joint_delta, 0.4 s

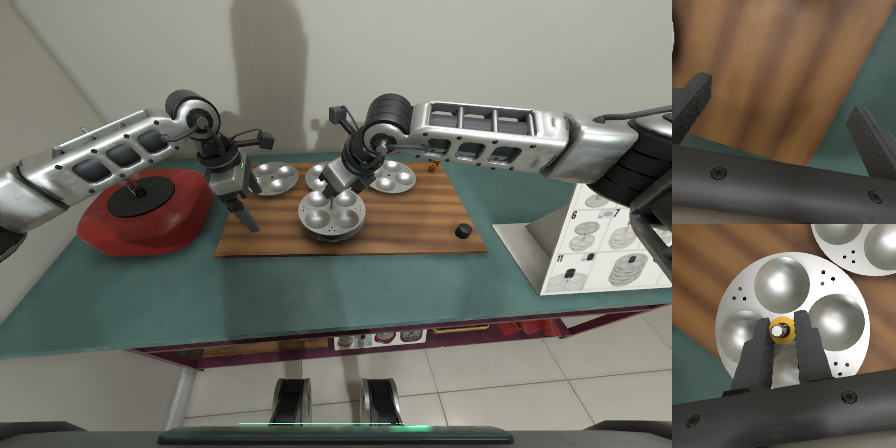R joints 84 28 -90 102 -111 62 31, 490 7 127, 35 37 -86, 74 -68 1, 18. L joints 68 45 -68 97 -99 90 -31, 472 181 94, 4 -17 -98, -98 -17 -1, 110. Torso joints 365. Base. Head 0 50. Camera 117 0 454, 64 0 -77, 0 -100 0

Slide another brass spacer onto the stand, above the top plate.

R459497479488453467505482 B500500500
